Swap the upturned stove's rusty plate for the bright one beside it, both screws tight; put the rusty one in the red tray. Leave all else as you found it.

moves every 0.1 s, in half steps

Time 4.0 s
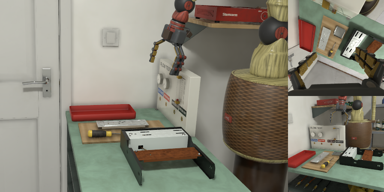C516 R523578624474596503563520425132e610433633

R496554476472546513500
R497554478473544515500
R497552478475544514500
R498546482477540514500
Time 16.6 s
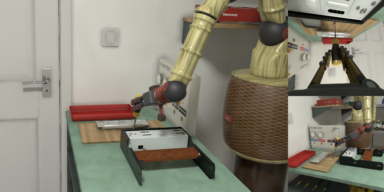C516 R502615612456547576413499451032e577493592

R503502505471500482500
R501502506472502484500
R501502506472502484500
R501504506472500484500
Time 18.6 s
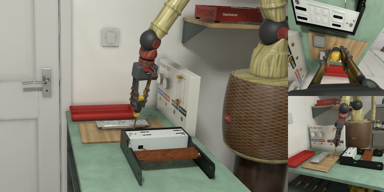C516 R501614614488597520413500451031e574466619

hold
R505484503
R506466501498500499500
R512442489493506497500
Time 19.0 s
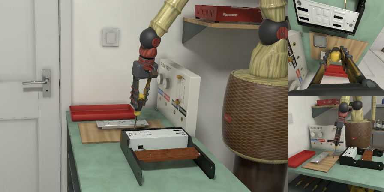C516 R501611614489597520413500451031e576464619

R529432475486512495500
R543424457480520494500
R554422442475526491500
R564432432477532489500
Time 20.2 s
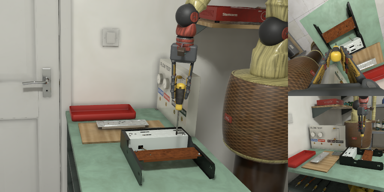C516 R541589571499600501402499521031e604446612

R576496421498540499500
R570498430500536498500
R560498441498530499500
R543502457498522499500
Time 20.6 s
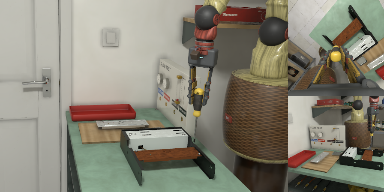C516 R556589555499600501411499545031e609446607

R530504472498514499500
R517510486500508500500
R509516496
R504518499
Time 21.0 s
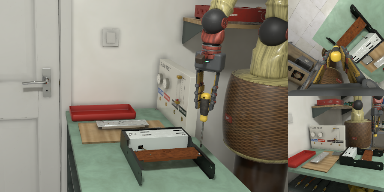C516 R560592551500600501414499551031e609447604

R502516501
R501508504498500500500
hold
R503496503
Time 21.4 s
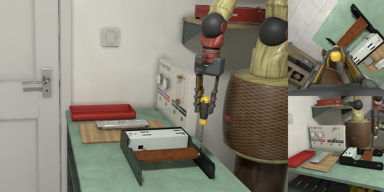C516 R559595551500600500414500551031e608448603

hold
hold
hold
hold
hold
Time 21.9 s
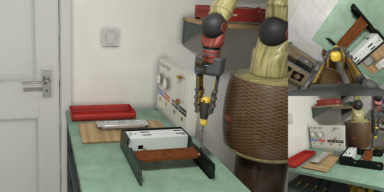C516 R560595551500600500414500551031e608448603

hold
R502500508500488500500
R501504514500472500500
R501506520498460500500
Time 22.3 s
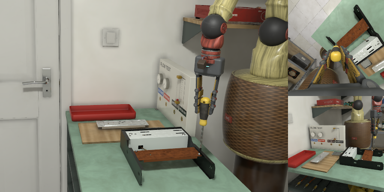C516 R560596552500600500408500540031e608448603

R501508522498454500500
R501508520498460500500
R499510515500470500500
R500512508500484500500
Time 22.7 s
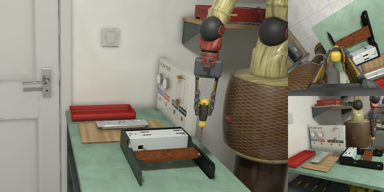C516 R559599556500600499401500514031e607449604

R501514504500488500500
R502508501500454500500
R503506503500412500500
R503506505500390500500
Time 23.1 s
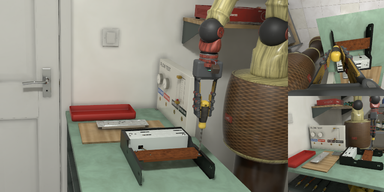C516 R559600555500600499404500472031e606449603

R501504506500386500500
R501502504500386500500
R503502503500386500500
R503502503502386501500
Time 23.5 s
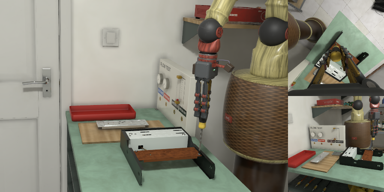C516 R559600555501600499456500410031e606450603

R503502503502386501500
R503502503502386500500
R501502504500386500500
R501502504500386500500
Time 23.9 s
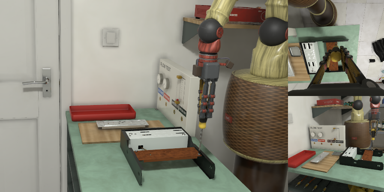C516 R559600555502600500537499407031e605450603

R503502503500386500500
R503502503502386501500
R503502503500386502500
R503502503500386502500
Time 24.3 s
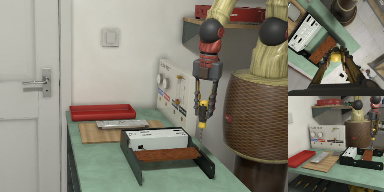C516 R559600555501600501593500464031e606450602

R501502504500386502500
R501502504500386502500
R501502504500386502500
R503502503500386502500
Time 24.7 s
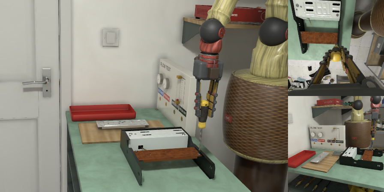C516 R559600555500600501589500545031e606449602

R503502503500386502500
R503502503500386502500
R501502506500386500500
R501502506500386500500
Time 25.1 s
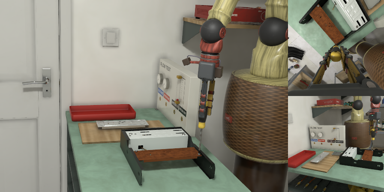C516 R559600555499600500527500596031e606449602

R501502506500388500500
R503502503500388502500
R503502503500394502500
R503502503500432500500
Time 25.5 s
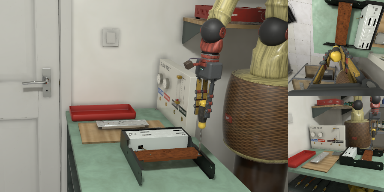C516 R560600555499600500459500591031e606449603

R501502504500474500500
hold
hold
R503492505
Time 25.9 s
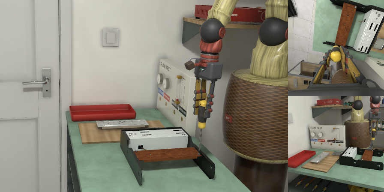C516 R559600555499600500448500585031e606449603

R503484505500508500500
R503484503500548500500
R502490501500592500500
R502496501500614502500
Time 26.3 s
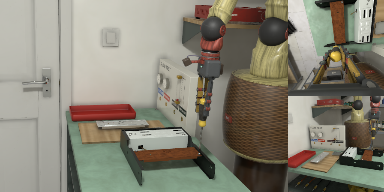C516 R560598555499600500490500599031e607448603

R500496502500618502500
R500496502500620500500
R500496502500620500500
R500496502500620500500
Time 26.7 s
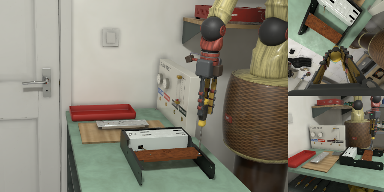C516 R559598555499600501561500579031e607448603

R501496504500618502500
R501496504500618502500
R503496503500620500500
R502496501498620500500
